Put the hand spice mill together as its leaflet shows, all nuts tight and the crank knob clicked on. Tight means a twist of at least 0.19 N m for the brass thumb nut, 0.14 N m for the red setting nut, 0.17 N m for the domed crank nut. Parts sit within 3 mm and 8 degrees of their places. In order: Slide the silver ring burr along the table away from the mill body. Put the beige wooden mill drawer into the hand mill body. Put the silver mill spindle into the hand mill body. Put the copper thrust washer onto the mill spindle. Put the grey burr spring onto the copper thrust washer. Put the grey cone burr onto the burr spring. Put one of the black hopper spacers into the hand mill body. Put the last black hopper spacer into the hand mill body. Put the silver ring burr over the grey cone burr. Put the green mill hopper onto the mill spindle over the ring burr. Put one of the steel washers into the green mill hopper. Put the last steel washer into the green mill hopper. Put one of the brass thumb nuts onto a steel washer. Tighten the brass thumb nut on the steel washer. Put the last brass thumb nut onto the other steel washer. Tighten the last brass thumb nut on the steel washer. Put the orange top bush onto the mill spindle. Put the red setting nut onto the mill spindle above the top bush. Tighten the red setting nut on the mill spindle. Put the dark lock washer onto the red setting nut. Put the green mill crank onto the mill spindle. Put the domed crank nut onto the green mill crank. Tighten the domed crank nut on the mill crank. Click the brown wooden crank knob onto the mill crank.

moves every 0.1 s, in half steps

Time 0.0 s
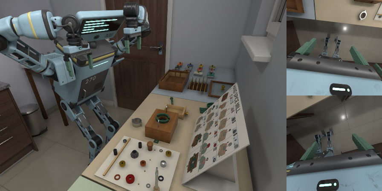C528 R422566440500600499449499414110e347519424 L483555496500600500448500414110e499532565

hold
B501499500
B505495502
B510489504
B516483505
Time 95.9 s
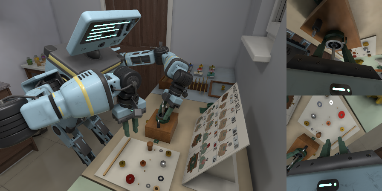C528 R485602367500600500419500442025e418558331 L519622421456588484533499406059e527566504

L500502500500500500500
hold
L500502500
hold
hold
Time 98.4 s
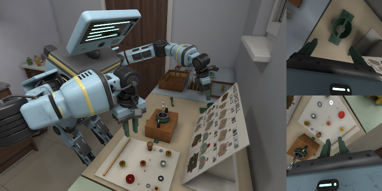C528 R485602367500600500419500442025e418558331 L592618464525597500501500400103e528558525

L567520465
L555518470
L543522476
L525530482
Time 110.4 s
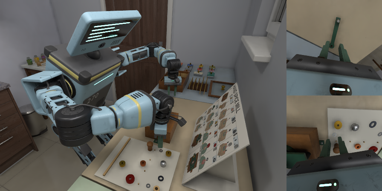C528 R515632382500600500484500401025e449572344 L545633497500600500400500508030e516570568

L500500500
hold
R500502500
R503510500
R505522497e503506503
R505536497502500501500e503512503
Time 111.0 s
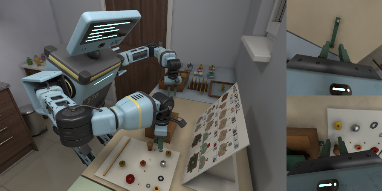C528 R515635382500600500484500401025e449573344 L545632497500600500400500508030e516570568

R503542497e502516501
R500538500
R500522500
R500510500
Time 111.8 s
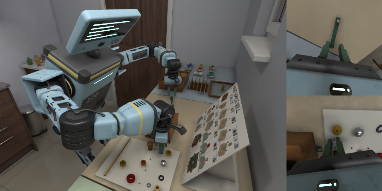C528 R516642381500600500484500401014e450576345 L545633497500600500400500508030e516569568

hold
hold
hold
R499482502
R499460502
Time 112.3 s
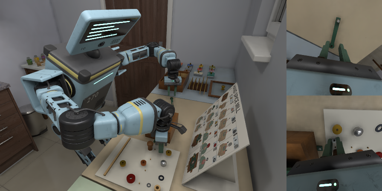C528 R516639382500600500484500401014e450576345 L545633497500600500400500508030e516569568

R500424500
R500398500
R500382500e493440505 Le498500499
R500378500e497436510
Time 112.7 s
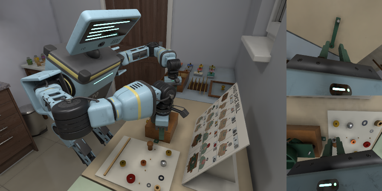C528 R516618382500600500484500401014e448567345 L545633497500600500400500508030e516569568

R502376507500498500500e502440517
R505384522500492500500e510446526
R513410554500478500500e528458541
R520438586500464500500e544468557
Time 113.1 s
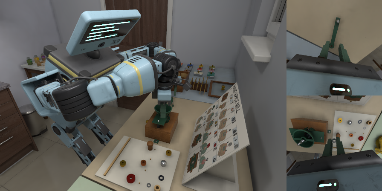C528 R517596390500600501495501400014e451555350 L545632496500600500400500508030e516569568

R525472605499456502500e554484567
R528490618500452500500e556492574
R528502621500450500500e555496581
R530504619500450500500e552502586
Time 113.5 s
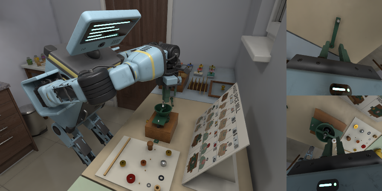C528 R523593414499600500531500405014e462552366 L545633497500600500400500508030e516569568

R528512615500452500500e548508587
R525528605501456498500e541516580
R518560579501466498500e531532554
R511586547501480498500e521540525
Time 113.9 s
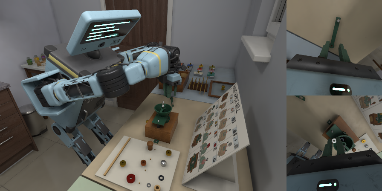C528 R528602434499600500557500418014e471556383 L545632497500600500400500508030e516569568

R505580519500490500500e512542504
R501554506e505530497
R500526503e503512500
R500510500
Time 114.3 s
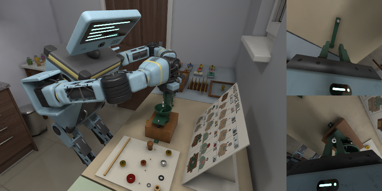C528 R529612436499600500559500419014e473562384 L545633497500600500400500508030e516569568

hold
hold
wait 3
R500508500
R498514499501502498500
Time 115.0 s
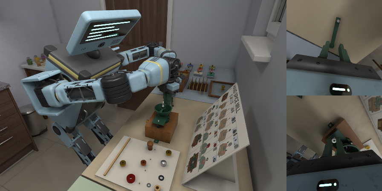C528 R529613436500600500559500419014e473562384 L545632497500600500400500508030e516569568

R500516497
R501512498
R500512500
R500512500
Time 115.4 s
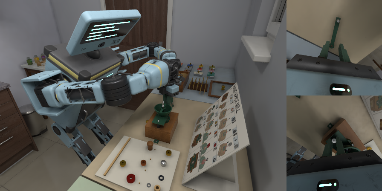C528 R528616436500600500558500419014e473564383 L545633497500600500400500508030e516569568

hold
hold
hold
R500506500
R500510500500500500510
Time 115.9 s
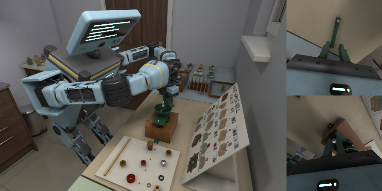C528 R529617436500600500558500419014e473565382 L545632497500600500400500508030e516569568

R500510500500500500504
hold
R497500503
R496500505
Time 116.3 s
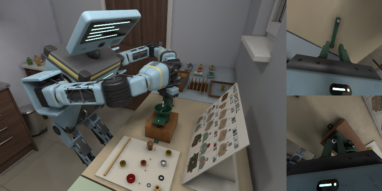C528 R528618436500600500558500419018e474566382 L545633497500600500400500508030e516569568

R501500498
R508500491
R505500494
R499500502500500500504
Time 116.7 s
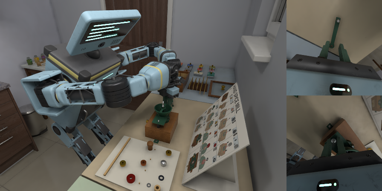C528 R529618435500600500558500419018e474566382 L545632497500600500400500508030e516569568

R497500503
hold
hold
hold
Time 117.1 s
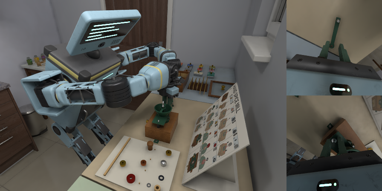C528 R528618436500600500558500419022e474566382 L545633497500600500400500508030e516569568

R500482500
R500458500
R498426496e492458504
R496404486500502500504e489448501
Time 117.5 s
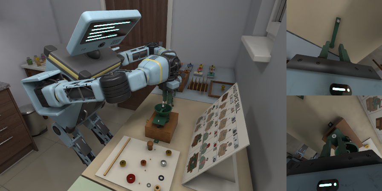C528 R528607435500600500558500419023e473561383 L545633497500600500400500508030e516569568

R487404459500506500500e479450478
R478426428500512500500e469462449
R471460402500516500500e461480424
R466482390500518500500e454492414
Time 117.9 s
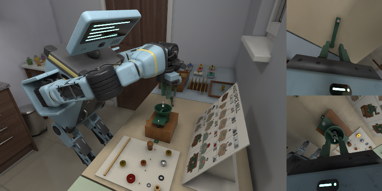C528 R523594419501600500550500414026e466553373 L545632497500600500400500508030e516569568

R464498383499518502500e447502410
R464500386499518502500e443504418
R465500384500518500500
R464502386502518501500
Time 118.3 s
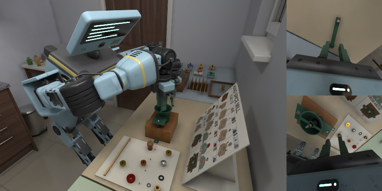C528 R515594394501600500538500408026e454554354 L545633497500600500400500508030e516569568

R464500383500518500500
R464500383499518502500e436508443
R464500383499518502500e435504450
R465500384499520502500e436506456
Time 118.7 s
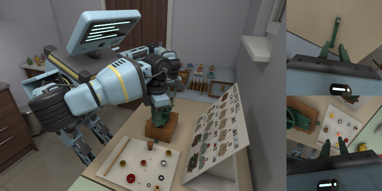C528 R507594369500600500525500403026e440556341 L545632497500600500400500508030e516569568

R464502383500520500500
R465510387500518500500
R468534397500516500500
R474564417499512502500
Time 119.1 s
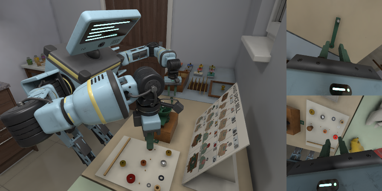C528 R500598346500600501513501401026e428560333 L545633497500600500400500508030e516569568

R485594449499508502500e470536480
R494612479
R500616497
R500610500
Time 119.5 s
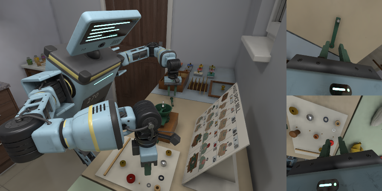C528 R499622341500600500510500401026e424570330 L545632497500600500400500508030e516569568

R500586500
R500554500
R500526503e496504499
hold
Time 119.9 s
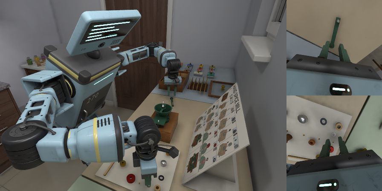C528 R499632342500600500510500401026e423575329 L545632497500600500400500508030e516569568

R500500500
hold
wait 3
R504510501
R507522501498500499500
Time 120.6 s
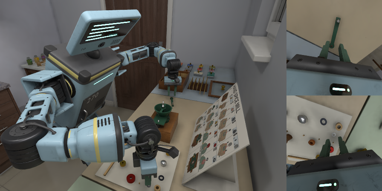C528 R499633341500600500510500401026e424575330 L545632497500600500400500508030e516569568

R507536501
R506542499
R503536500
R500522500
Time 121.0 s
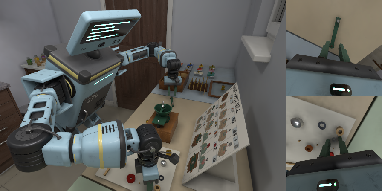C528 R500641342500600500510500401026e425578330 L545633497500600500400500508030e516569568

R500510500
hold
hold
R500500500500500500474
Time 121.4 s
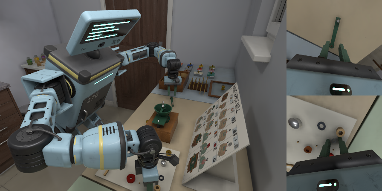C528 R500642342500600499510499401026e425579330 L545632497500600500400500508030e516569568

hold
hold
hold
hold
hold
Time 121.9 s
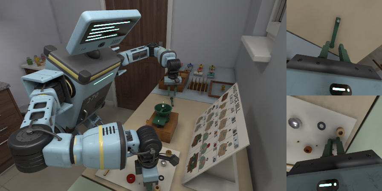C528 R500642342500600499510499401014e425579330 L545633497500600500400500508030e516569568

R502486504
R503470515500498500500
R510458544500490500500
R516456572500482500500e528474513
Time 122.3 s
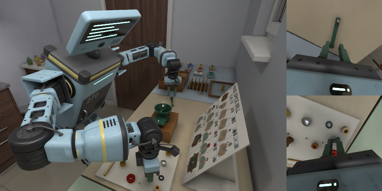C528 R502635348501600499515499401014e426577330 L545632497500600500400500508030e516569568

R521454592500478500500
R522454600502476501500
R522454603502476501500
R523452601500476500500e553472533
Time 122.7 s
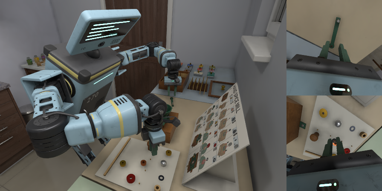C528 R507625369500600500532500405014e436572335 L545633497500600500400500508030e516569568

R523452601500474500500e557472538
R522452603500474500500e556470543
R522452603500476500500
R523452599500478500500
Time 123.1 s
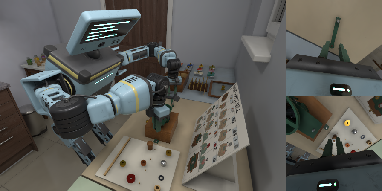C528 R511615391500600499549499413014e448566345 L545632497500600500400500508030e516569568

R521462589502478501500
R516472572501482498500
R509494546501490498500
R505512522500494500500
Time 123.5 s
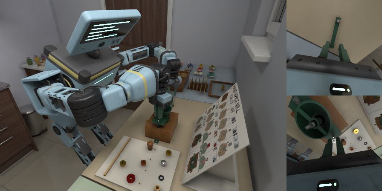C528 R514611404501600499558499419014e457563354 L545633497500600500400500508030e516569568

R502516507
hold
hold
hold
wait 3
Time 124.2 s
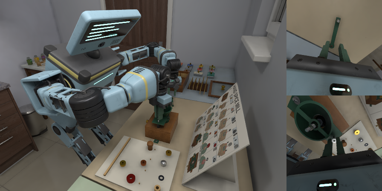C528 R514613405500600499559499419014e457564354 L545633497500600500400500508030e516569568

R501506498e497498497
R501514498e498500499
R500516500
R500514500
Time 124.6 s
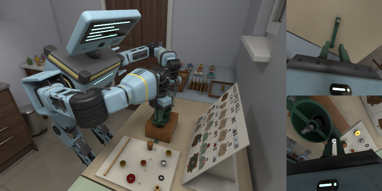C528 R515615405500600499559499419014e457565354 L545633497500600500400500508030e516569568

R500510500501500498500
R500512500
hold
hold
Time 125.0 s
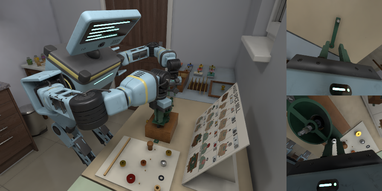C528 R515617405501600500559499419014e457566354 L545632497500600500400500508030e516569568

hold
R500506500
R500510500500500500510
R500508500500500500504
hold
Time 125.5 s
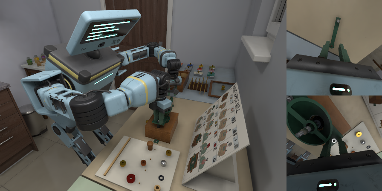C528 R515618405501600500559499419019e457566354 L545633497500600500400500508030e516569568

R497500503
R496500505
R503500497
R508500491
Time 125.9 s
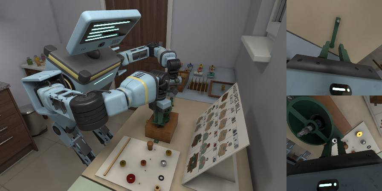C528 R515618405501600500559499419018e457567354 L545633497500600500400500508030e516569568

R504500495
R499500502500500500504
R497500503
hold
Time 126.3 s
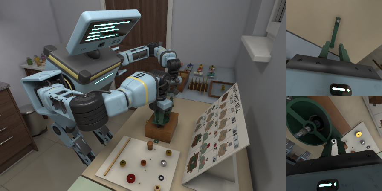C528 R515618404501600500559499419018e457567353 L545633497500600500400500508030e516569568

hold
R500500500
hold
hold
hold
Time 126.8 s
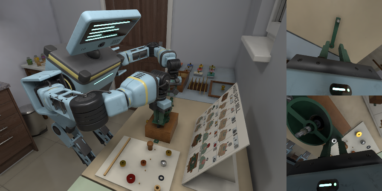C528 R515618405501600500559499419023e457567353 L545633497500600500400500508030e516569568

R495488496500498500518
R489478488500494500500
R471486469500484500500
R449502448500474500500e451502450
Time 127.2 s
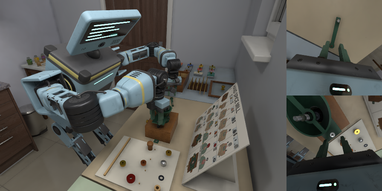C528 R510616400501600500566499425041e454566350 L545633497500600500400500508030e516569568

R432516432500464500500e431506436
R422520421499458502500
R417522418499456502500
R417522418500454503500
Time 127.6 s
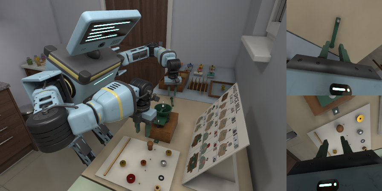C528 R494620384501600500585499448041e437569336 L545632497500600500400500508030e516569568

R417522418502454501500
R419522419500456500500e389514456
R428522426500460500500
R443524441499468502500
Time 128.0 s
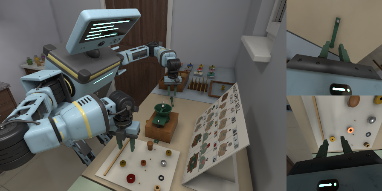C528 R477625367501600500597499476041e415572327 L545632497500600500400500508030e516569568

R463534463499480502500
R484532485
R497522497
hold
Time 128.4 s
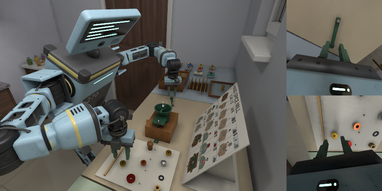C528 R474630364501600500598499482041e408576325 L545633497500600500400500508030e516569568

hold
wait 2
R500500500500498500500
hold
R500500500500500500500
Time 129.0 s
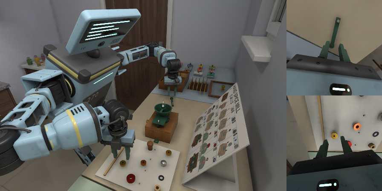C528 R474630364501600500598499483041e408576325 L545633497500600500400500508030e516569568

hold
hold
R500510500500494500500
R500524503500490500500
R500538503500490500500
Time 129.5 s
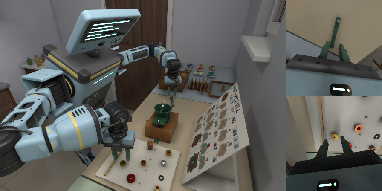C528 R474634364500600500599500487041e408577325 L545633497500600500400500508030e516569568

R502542501500492500500
R500534500
R500522500500498500500
R500512500
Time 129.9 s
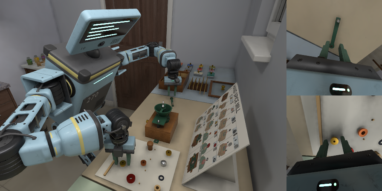C528 R474640364500600500600500490041e408580326 L545633497500600500400500508030e516569568

hold
hold
R500500500500500500474
hold
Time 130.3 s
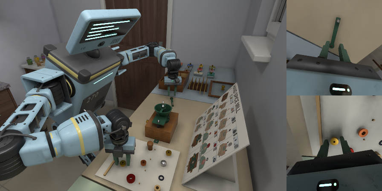C528 R474640364500600500600500490030e408580326 L545633497500600500400500508030e516569568

hold
hold
hold
hold
R503484503500496500500
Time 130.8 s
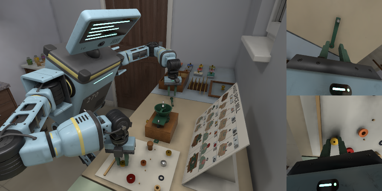C528 R474640364500600500600500491023e408580326 L545633497500600500400500508030e516569568

R508468506500488500500
R522460523500464500500e532480505
R540460540500438500500e555476511
R554456551500418500500
